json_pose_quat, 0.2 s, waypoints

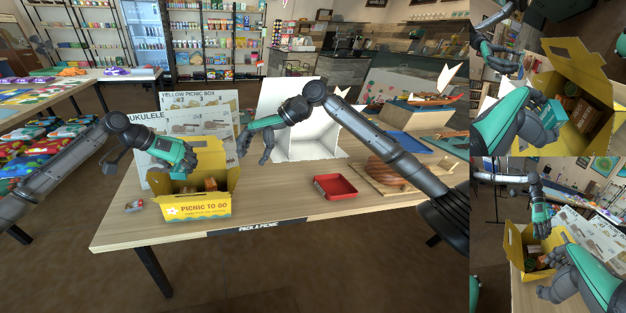R 514 -116 242, -19 22 -96, 58 81 7, 47, tips 15 16 124, 21 78 125, 4 78 125, -12 78 122, -28 80 110. L 577 99 168, 41 -10 -90, 23 97 0, 45, tips 15 -17 124, 21 -77 126, 4 -77 125, -13 -76 122, -27 -74 109. Base. Camera 123 -12 533, 80 -11 -59, -13 -99 1
{"right": {"position": [0.514, -0.116, 0.242], "rotation": [0.127, -0.298, -0.943, -0.076], "gripper": 0.047, "thumb": [0.015, 0.016, 0.124], "index": [0.021, 0.078, 0.125], "middle": [0.004, 0.078, 0.125], "ring": [-0.012, 0.078, 0.122], "little": [-0.028, 0.080, 0.110]}, "left": {"position": [0.577, 0.099, 0.168], "rotation": [0.217, 0.115, 0.969, -0.027], "gripper": 0.045, "thumb": [0.015, -0.017, 0.124], "index": [0.021, -0.077, 0.126], "middle": [0.004, -0.077, 0.125], "ring": [-0.013, -0.076, 0.122], "little": [-0.027, -0.074, 0.109]}, "base": [0.000, 0.000, 0.000]}

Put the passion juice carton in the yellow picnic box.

{"right": {"position": [0.501, -0.133, 0.254], "rotation": [0.176, -0.352, -0.916, -0.081], "thumb": [0.015, 0.015, 0.124]}, "left": {"position": [0.577, 0.094, 0.148], "rotation": [0.217, 0.125, 0.968, -0.028], "gripper": 0.030, "thumb": [0.014, -0.034, 0.121], "index": [0.021, -0.068, 0.124], "middle": [0.004, -0.072, 0.124], "ring": [-0.013, -0.073, 0.122]}}
